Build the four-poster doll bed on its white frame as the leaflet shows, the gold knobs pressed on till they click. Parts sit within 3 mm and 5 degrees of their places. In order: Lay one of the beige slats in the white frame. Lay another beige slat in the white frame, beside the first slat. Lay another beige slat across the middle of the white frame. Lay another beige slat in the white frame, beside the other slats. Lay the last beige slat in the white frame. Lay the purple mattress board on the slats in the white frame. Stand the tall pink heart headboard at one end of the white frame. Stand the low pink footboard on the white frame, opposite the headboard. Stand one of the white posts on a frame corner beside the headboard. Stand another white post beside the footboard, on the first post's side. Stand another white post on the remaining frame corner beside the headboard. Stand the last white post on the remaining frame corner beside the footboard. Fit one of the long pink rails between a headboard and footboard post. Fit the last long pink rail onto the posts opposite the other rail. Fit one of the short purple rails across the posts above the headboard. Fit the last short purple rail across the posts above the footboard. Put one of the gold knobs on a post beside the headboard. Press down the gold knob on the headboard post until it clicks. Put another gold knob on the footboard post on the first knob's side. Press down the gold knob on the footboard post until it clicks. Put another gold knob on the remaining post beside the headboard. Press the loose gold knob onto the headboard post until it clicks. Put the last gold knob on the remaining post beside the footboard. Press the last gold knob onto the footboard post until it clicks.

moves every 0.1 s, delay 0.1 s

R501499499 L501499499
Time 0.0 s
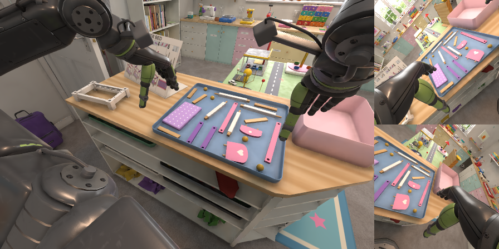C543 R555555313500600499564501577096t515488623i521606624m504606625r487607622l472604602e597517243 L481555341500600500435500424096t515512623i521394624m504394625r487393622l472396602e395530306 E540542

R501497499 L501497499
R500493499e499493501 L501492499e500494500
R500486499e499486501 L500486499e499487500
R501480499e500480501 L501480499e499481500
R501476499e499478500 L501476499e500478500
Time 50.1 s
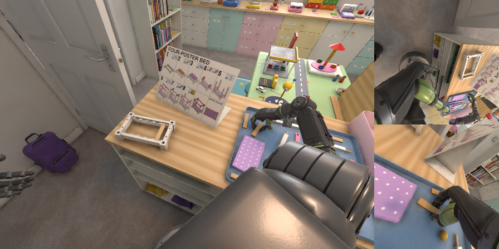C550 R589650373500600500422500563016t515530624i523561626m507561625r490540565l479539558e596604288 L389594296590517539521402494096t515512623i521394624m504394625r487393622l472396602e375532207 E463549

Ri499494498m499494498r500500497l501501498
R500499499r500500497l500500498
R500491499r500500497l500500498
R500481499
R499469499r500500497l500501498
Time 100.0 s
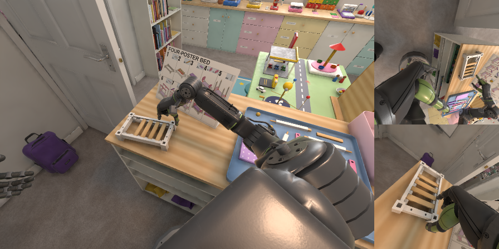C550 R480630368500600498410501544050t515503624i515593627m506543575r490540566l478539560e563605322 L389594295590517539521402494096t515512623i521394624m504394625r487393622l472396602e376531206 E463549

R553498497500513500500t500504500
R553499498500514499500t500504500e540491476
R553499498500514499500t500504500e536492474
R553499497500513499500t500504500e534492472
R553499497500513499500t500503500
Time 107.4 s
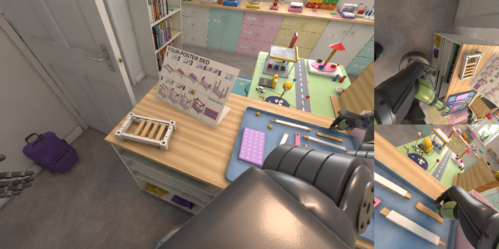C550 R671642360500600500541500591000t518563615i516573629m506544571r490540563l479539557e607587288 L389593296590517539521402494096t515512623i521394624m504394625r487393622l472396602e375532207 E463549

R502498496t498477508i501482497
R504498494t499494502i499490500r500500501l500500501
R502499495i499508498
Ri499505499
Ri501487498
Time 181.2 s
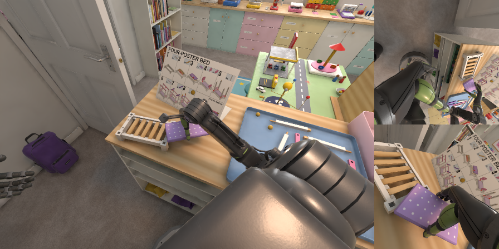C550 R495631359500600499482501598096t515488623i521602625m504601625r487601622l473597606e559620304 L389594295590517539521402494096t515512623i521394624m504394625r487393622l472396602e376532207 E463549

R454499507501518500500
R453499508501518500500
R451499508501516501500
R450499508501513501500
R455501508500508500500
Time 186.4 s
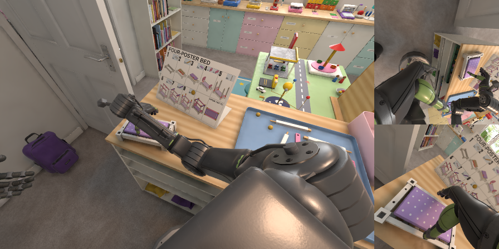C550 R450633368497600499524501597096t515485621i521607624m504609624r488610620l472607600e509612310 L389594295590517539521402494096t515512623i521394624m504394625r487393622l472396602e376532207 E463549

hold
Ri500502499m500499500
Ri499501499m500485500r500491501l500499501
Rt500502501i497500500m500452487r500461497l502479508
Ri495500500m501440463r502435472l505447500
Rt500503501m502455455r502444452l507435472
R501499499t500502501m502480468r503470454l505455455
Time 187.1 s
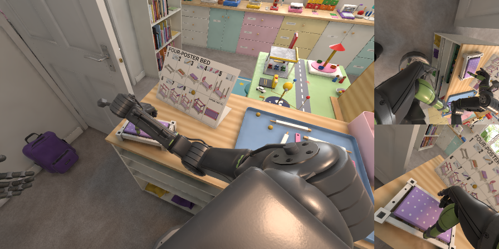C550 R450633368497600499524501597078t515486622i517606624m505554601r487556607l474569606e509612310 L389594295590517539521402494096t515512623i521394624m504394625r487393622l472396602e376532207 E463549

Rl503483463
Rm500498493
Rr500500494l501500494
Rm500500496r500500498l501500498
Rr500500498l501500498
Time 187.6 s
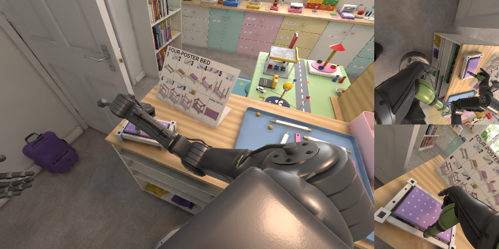C550 R450633368497600499524501597072t515488623i515606624m506543575r490540568l479538562e509612310 L389594295590517539521402494096t515512623i521394624m504394625r487393622l472396602e376532207 E463549

Rr500500498l500500499
Rr500500498
hold
R504499500t500504501i500496501l500501499
R512499498
R522500496e518509501
R533500495500500501500e528513500
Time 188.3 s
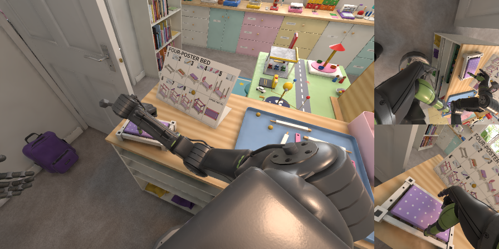C550 R453633367497600499524501597067t515491624i516602625m506543575r490540566l479539560e511613309 L390594295590517539521402494096t515512623i521394624m504394625r487393622l472396602e376531207 E463549

R542501494500500501500
R548500493500500502500
R552501492500500502500
R554501491500500503500
R554501491501499504500
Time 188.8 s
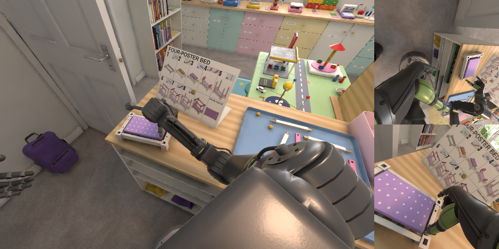C550 R480634363493600500524501597066t515492624i516602625m506543575r490540566l479539560e536622304 L389594295590517539521402494096t515512623i521394624m504394625r487393622l472396602e376531207 E463549

R554501492501499504500
R553501492500500504500e550503481
R553501492501500504500e551499478
R554501492501500504500
R554502491501500505500
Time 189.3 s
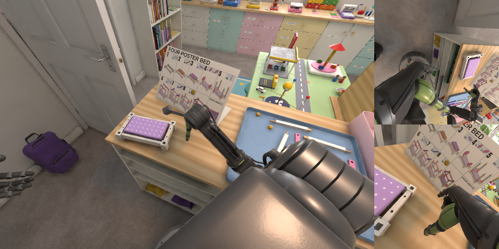C550 R506635359486599503523501597066t515492624i516602625m506543575r490540566l479539560e558624295 L389594295590517539521402494096t515512623i521394624m504394625r487393622l472396602e376532207 E463549

R553501489501499505500
R552501487501499504500
R551501484501500504500
R550502481501500505500
R549502477501500505500
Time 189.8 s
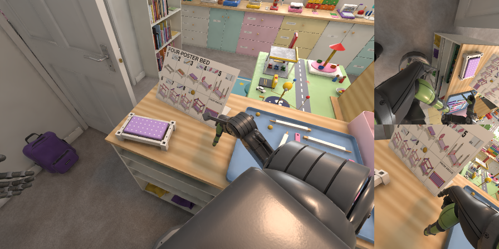C550 R534635352477597504522501598066t515492624i515602625m506543575r490540566l479539560e582619273 L389594295590517539521402494096t515512623i521394624m504394625r487393622l472396602e375532207 E463549

R548501474501500504500
R546501472501499504500
R544502469501499505500
R544502468501500505500e499474444
R543501467501500505500e492475449
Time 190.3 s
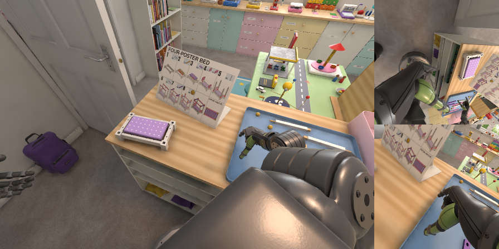C549 R559636337468595506521501598066t515492624i515602625m506543575r490540566l479539560e593604242 L389594296590517539521402494096t515512623i521394624m504394625r487393622l472396602e375532208 E463549

R542501467501500505500e492473455
R543502468501500504500e485481463
R543502468501500505500e476495471
R542501468501499505500e479496478
R541501468501499505500e492486482
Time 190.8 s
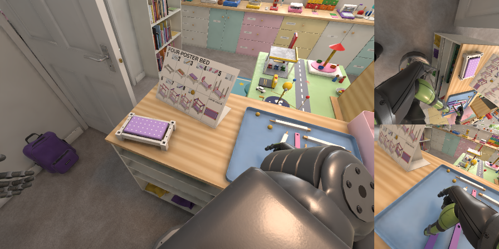C549 R584637318460591509521500598066t515492624i515602625m506543575r490540566l479539560e583594217 L389594296590517539521402494096t515512623i521394624m504394625r487393622l472396602e375532208 E463549

R542502467501499505500e504475485
R543502468501499505500e506476488
R543501468500499504500e503488495
R542501469500499503500e502496499
R541502469500500502500e502501502
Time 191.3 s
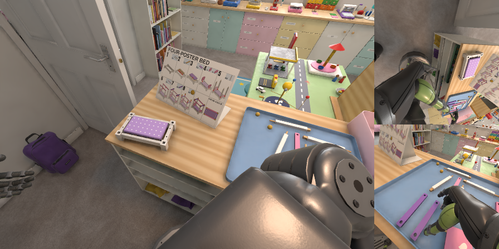C549 R605637302453588509519500598066t515492624i515602625m506543575r490540566l479539560e584585212 L389593296590517539521402494096t515512623i521394624m504394625r487393622l472396602e375532208 E463549

R540503470500500502500e501511508
R536506473e500519513
R529510479e501520515
R519513487e500518514
R510512493e499515511
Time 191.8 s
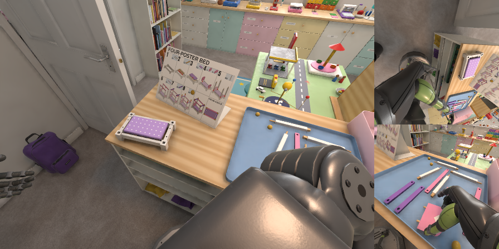C549 R624641287451587510520499598066t515492624i515602625m506543575r490540566l479539560e584592217 L389594296590517539521402494096t515512623i521394624m504394625r487393622l472396602e375532208 E463549

R503507498
hold
hold
hold
hold
hold
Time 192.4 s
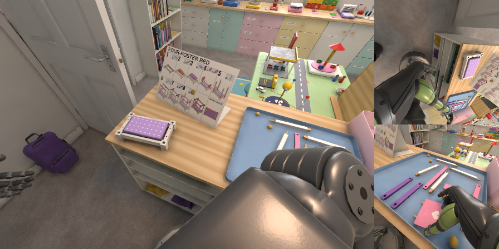C549 R626643286451587510519500598066t515492624i515602625m506543575r490540566l479539560e584595219 L389593296590517539521402494096t515512623i521394624m504394625r487393622l472396602e375532208 E463549

R499499501
hold
R499500501
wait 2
R500502499
R500504497e497507504
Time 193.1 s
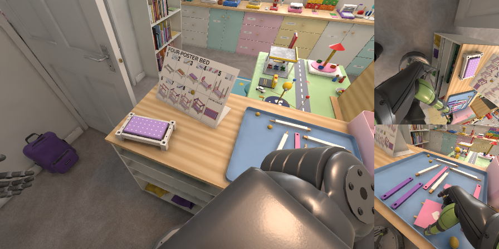C549 R625643286451587510519500598066t515492624i515602625m506543575r490540566l479539560e584595219 L389593296590517539521402494096t515512623i521394624m504394625r487393622l472396602e375532208 E463549

R500507498500500501500e496511507
R500508500e497510507
R500509501
R500509500
R499508500
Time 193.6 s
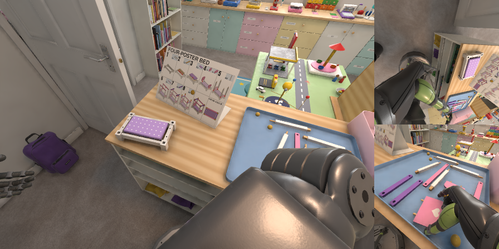C549 R626648285451586510519500598065t515492624i515602625m506543575r490540566l479539560e582600222 L389594296590517539521402494096t515512623i521394624m504394625r487393622l472396602e375532208 E463549

R499506500
Rt500499500
R500501501
hold
hold
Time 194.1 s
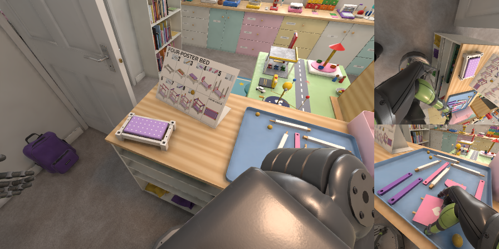C549 R625650285451586510519500598065t515492624i516602625m506543575r490540566l479539560e582601223 L389594296590517539521402494096t515512623i521394624m504394625r487393622l472396602e375532208 E463549

R499500499
R499501498t500505501i500492501
Rt500505500
hold
R499502500500500500500t499504500i499493501
Rt499505500i499493500
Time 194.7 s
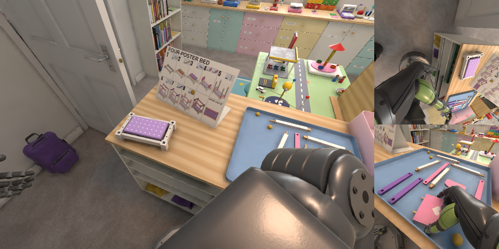C549 R626650285451586510519500598060t516495624i516597625m506543575r490540566l479539560e582601223 L389594296590517539521402494096t515512623i521394624m504394625r487393622l472396602e375532208 E463549

Rt499506500
R500502500t499504501i499497501
Rt499508502i499493502m500500498r500500498l500500499
Rt499513502i499488502m500500497r500500497l500500497
Rt499513501i500487501m500500497l501500497
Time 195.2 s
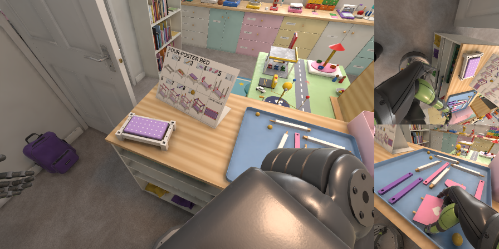C549 R626650285451586510519500598058t516497625i516596626m506544573r490540565l479539558e582601223 L389594296590517539521402494096t515512623i521394624m504394625r487393622l472396602e375532208 E463549

Rm500500497r500500497
Rm500500497r500500497l501501498
Rm500500497l501500498
R499499501m500500497r500500497l500500498
R499496500m500500497r500500497l500500498
R500492500
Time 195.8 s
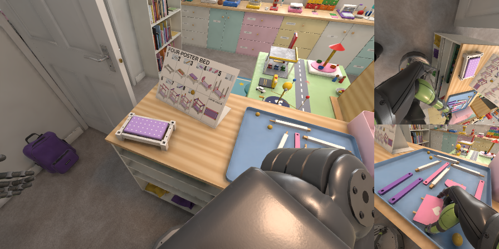C549 R625650285451586510519500598057t515497624i516595625m506544568r490540560l479540554e582600222 L389594296590517539521402494096t515512623i521394624m504394625r487393622l472396602e375532208 E463549

R500488501m500500497r500501498l500501498
R500481501e499501500
R500476501e497506504
R500484501m500501498r500501498l500501499e498505504
R500494501
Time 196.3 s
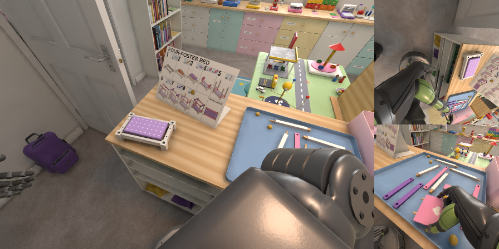C549 R625641285451587510519500598057t515497624i516595625m506544564r490541558l479541552e581601222 L389594296590517539521402494096t515512623i521394624m504394625r487393622l472396602e375532208 E463549

hold
Rr499502499l500501499
hold
Re497510508
Re494519516
Re493521520
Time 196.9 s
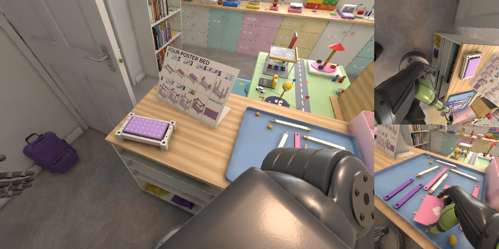C549 R625641285451586510519500598058t515497624i516595625m506545563r490543556l478542551e581603224 L389594296590517539521402494096t515512623i521394624m504394625r487393622l472396602e375532208 E463549

R500499501e494519521
Re496515519
hold
hold
Rt501513501
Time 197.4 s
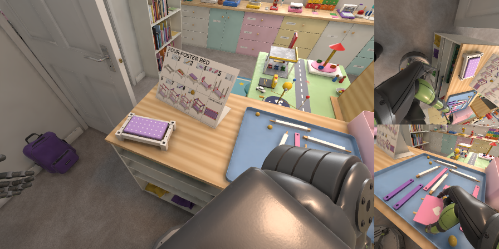C549 R625641285451586510519500598058t515497624i516595625m506545563r490543556l478542551e578611233 L389594296590517539521402494096t515512623i521394624m504394625r487393622l472396602e375532208 E463549

hold
hold
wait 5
Re501497496
Re503489487
Re505482480
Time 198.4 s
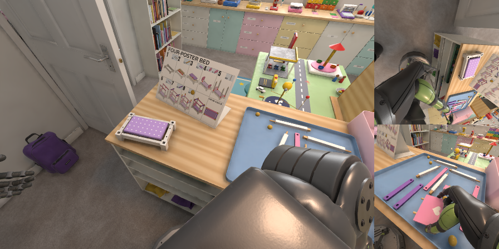C549 R625641285451586509519500598057t515497624i516595625m506545563r490543556l478542551e579609230 L389594296590517539521402494096t515512623i521394624m504394625r487393622l472396602e375532208 E463549

Re507479478
Re507478479
Re507478482
R500499500
hold
